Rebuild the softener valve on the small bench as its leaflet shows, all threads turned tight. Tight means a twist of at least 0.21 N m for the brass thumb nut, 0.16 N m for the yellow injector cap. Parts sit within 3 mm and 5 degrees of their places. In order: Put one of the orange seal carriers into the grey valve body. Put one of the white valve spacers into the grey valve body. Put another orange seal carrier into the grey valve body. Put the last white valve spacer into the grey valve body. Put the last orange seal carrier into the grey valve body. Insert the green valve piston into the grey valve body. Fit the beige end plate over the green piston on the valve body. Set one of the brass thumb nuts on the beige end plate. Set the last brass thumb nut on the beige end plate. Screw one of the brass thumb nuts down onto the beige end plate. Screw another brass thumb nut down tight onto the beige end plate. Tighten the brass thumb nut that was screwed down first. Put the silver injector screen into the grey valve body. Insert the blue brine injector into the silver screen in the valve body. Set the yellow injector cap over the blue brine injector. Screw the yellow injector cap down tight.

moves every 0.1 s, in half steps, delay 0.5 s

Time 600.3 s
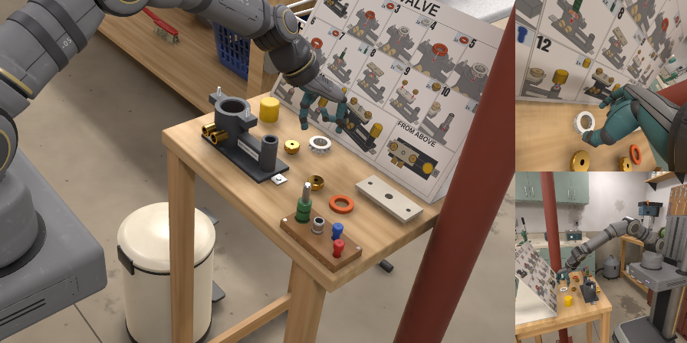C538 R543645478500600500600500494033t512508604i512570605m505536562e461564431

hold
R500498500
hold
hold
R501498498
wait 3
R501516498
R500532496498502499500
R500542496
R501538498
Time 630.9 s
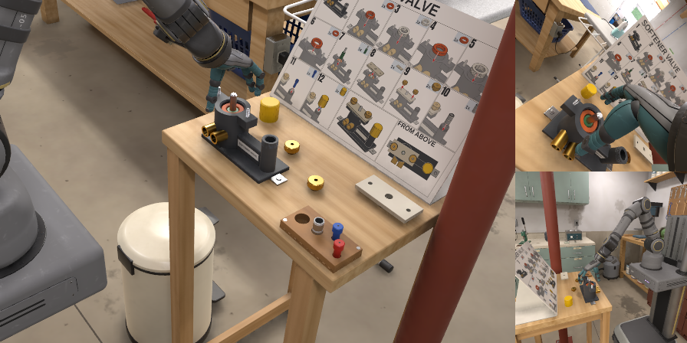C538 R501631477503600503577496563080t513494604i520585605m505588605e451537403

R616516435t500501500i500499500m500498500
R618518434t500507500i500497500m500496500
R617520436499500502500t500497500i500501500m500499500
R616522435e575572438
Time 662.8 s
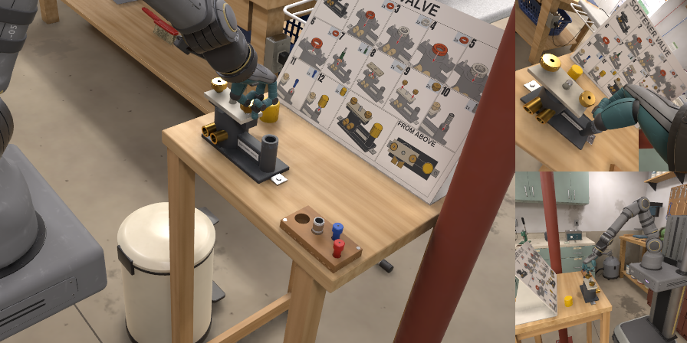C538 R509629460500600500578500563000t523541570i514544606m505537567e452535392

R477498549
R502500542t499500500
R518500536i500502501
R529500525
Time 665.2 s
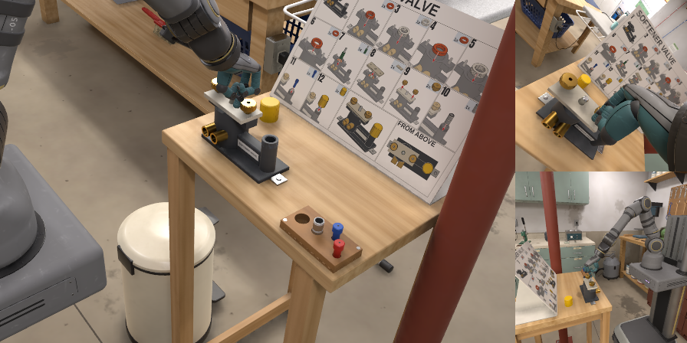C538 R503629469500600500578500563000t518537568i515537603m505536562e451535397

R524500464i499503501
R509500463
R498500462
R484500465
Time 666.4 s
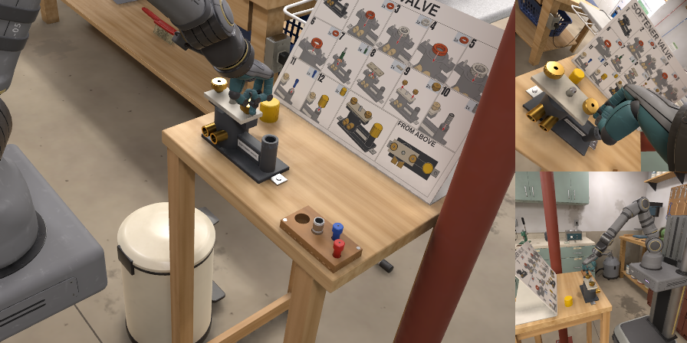C538 R507629463500600500578500563000t518537568i514542605m505536562e451534395

R534498512
R536498498
R536498487i499504502
R532498474i499505502
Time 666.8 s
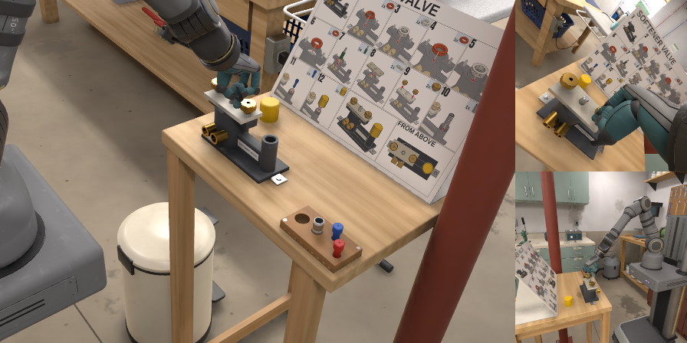C538 R503629470499600500578501563000t518537568i515536603m505536562e453536398

R524500464i499504501
R510502461
R496500462
R482500464i500497499
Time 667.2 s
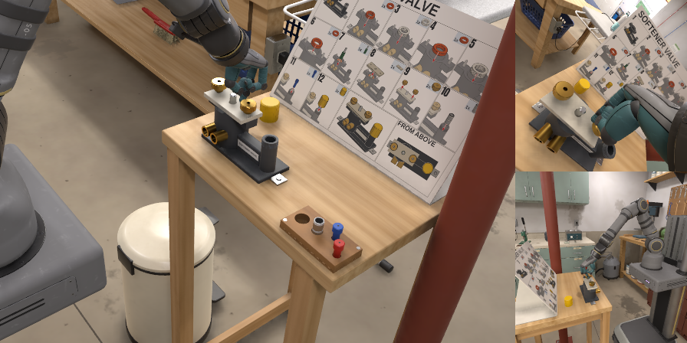C538 R507629473499600500577500563000t518537568i515537603m505536562e456538398

R472500469
R474500478i500497499
Ri500497499
Ri500501500
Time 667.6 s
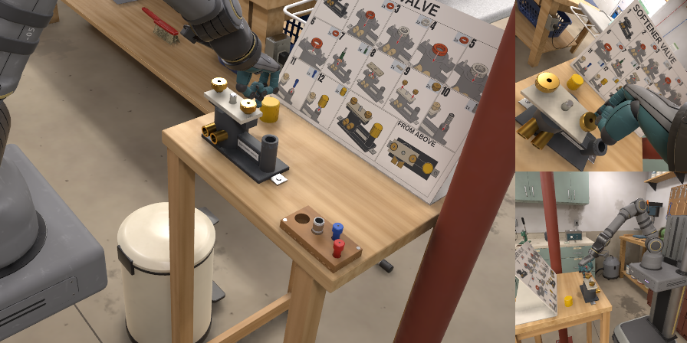C538 R511629468500600500578500563000t518537568i514544606m505536562e456537396

hold
Ri500501500
hold
Ri500501500
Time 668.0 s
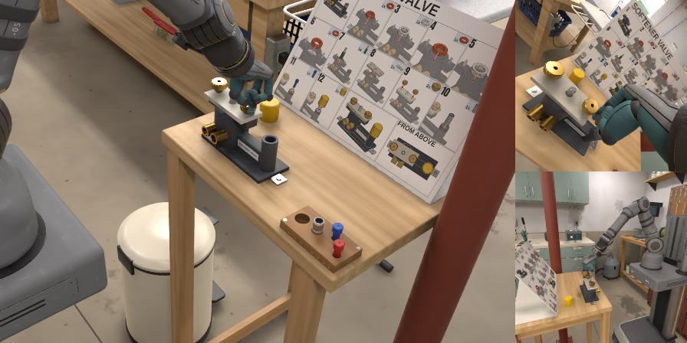C538 R507629463500600500578500563000t518537568i515539604m505536562e451535394

Ri500501500
hold
Ri500501500
hold
Ri500501500
hold
R499500502
R485500509i500501500
R473500517
R474500530
R486500538e512508514
R504500538
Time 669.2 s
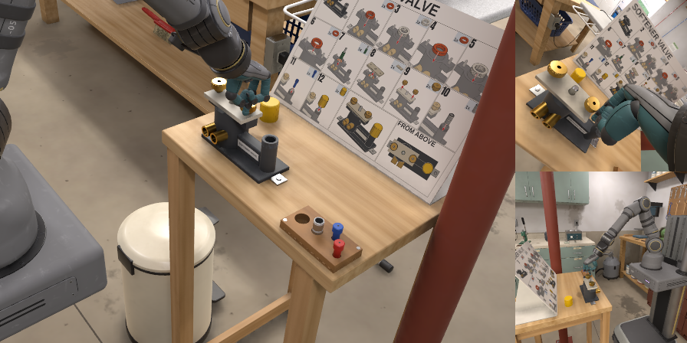C538 R507629463500600500578500563000t518537568i515538604m505536562e451535394

R517500533
R527498524i499502501
R535498515
R537498500i499504501
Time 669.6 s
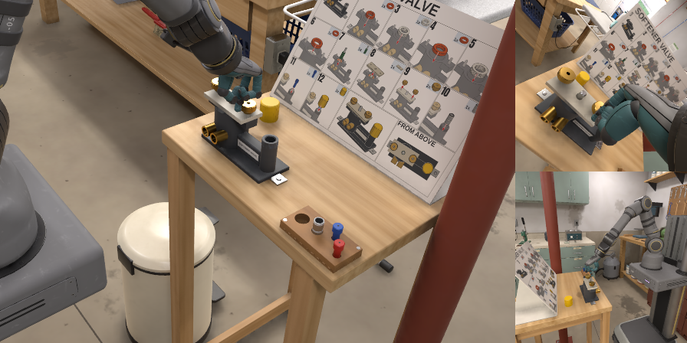C538 R503629467500600500578500563000t518537568i515537604m505536562e450535396

R536498487i499505502
R530500474i499505502
R522500464i499505502
R507500462
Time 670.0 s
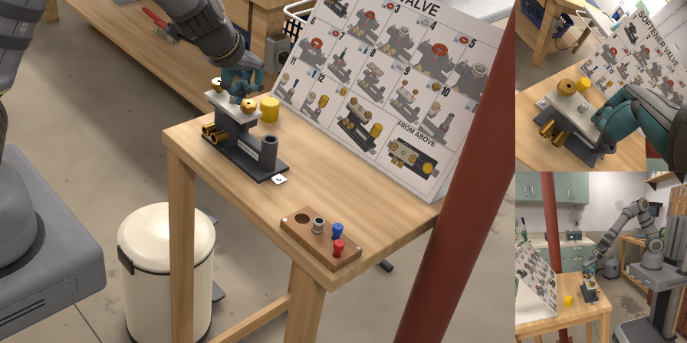C538 R506629473499600500578501563000t518537568i515535603m505536562e455537398

R496500462
R483500467i500499500
R471500471i500498499
R462500488i500497499
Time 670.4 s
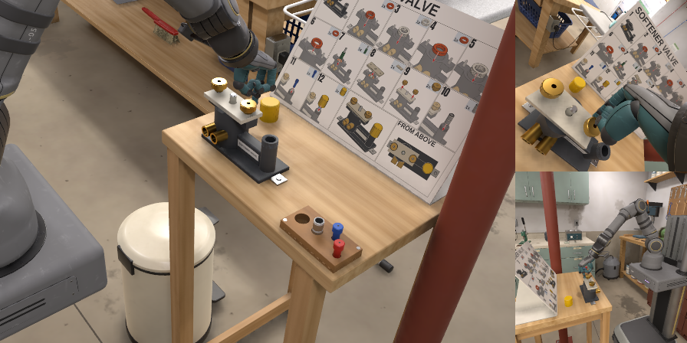C538 R511629470499600500578500563000t518537568i514544606m505536562e457538397

R458500506i500498499
R468500530i500497499
R482500544i500498499
R503500545i500499500
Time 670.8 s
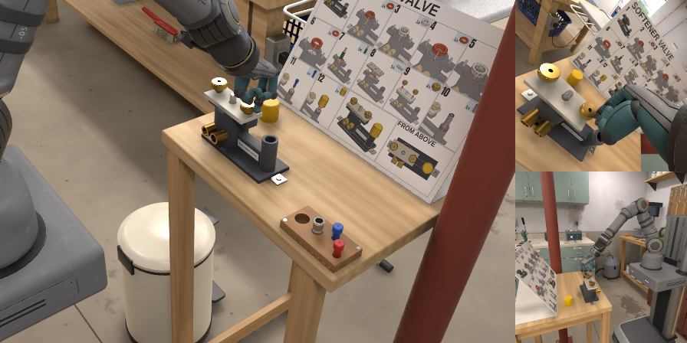C538 R510629465500600500578500563000t518537568i514545606m505536562e455536395

R517500537
R527500524i500501501
R533500514
R535498499i499504502
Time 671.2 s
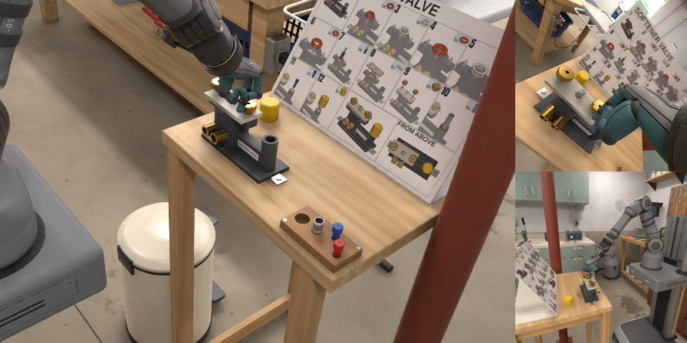C538 R504629466500600500578500563000t518537568i515539604m505536562e450534395

R536498487i499505502
R532500474i499505502
R524502464i499504501
R509502463
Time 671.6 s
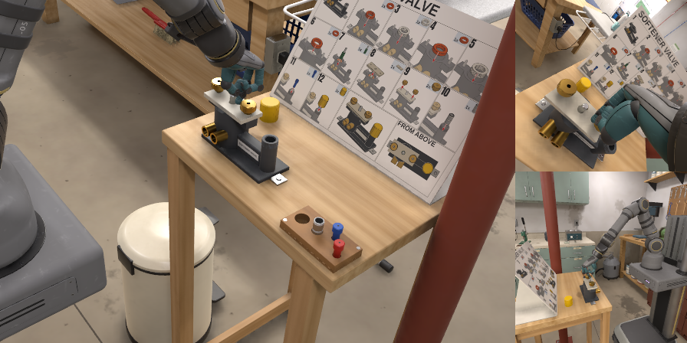C538 R506629472499600500577501563000t518537568i516535603m505536562e455537398

R496500464
R482500464
R472498469i500498499
R476498479
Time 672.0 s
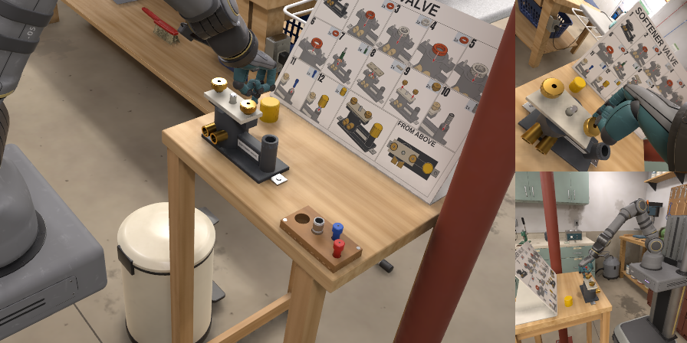C538 R511629470499600500578500563000t518537568i514544606m505536562e457538397

Ri500499500
R497500497
hold
Ri500499500
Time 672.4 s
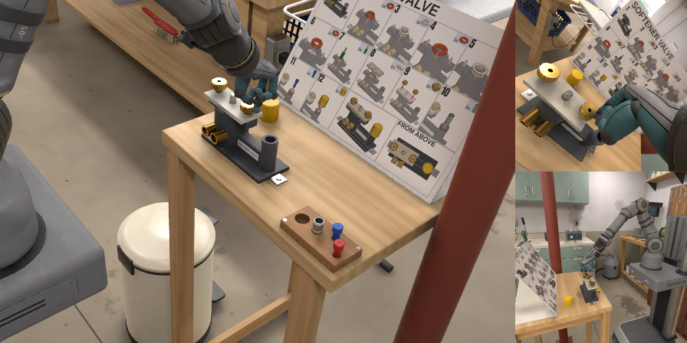C538 R509629464500600500578500563000t518537568i514542605m505536562e453536395

Ri500499500
hold
hold
hold
R486500507
